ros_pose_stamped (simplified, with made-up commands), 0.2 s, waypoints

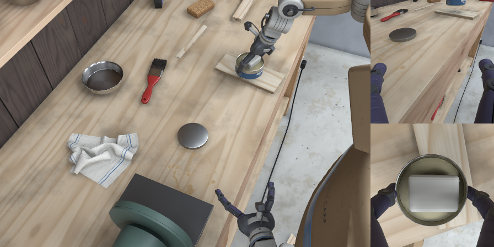R 421 -561 94, 31 -12 -94, -38 -92 -1, 87, tips 0 -53 146, 0 51 146. L 274 -104 68, 52 -81 -26, -84 -54 0, 126, tips 0 74 146, 0 -74 147. Camera 189 398 1019, 28 -54 -79, -90 -43 -3
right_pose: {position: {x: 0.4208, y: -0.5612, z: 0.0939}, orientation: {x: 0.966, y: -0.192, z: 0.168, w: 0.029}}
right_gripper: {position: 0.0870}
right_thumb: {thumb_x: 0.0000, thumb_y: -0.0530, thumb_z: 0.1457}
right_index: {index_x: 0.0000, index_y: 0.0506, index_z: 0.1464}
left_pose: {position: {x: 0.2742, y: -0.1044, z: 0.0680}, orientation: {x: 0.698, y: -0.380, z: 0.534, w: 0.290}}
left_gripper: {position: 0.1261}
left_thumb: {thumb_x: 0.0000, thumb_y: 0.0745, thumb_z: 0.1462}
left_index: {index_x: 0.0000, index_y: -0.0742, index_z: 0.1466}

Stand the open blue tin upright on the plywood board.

right_pose: {position: {x: 0.4250, y: -0.5906, z: 0.0879}, orientation: {x: 0.963, y: -0.204, z: 0.170, w: 0.034}}
right_gripper: {position: 0.0723}
right_thumb: {thumb_x: 0.0000, thumb_y: 0.0031, thumb_z: 0.1291}
right_index: {index_x: 0.0000, index_y: -0.0236, index_z: 0.1093}
left_pose: {position: {x: 0.2742, y: -0.1046, z: 0.0680}, orientation: {x: 0.698, y: -0.380, z: 0.534, w: 0.290}}
left_thumb: {thumb_x: 0.0000, thumb_y: 0.0744, thumb_z: 0.1463}
left_index: {index_x: 0.0000, index_y: -0.0741, index_z: 0.1467}
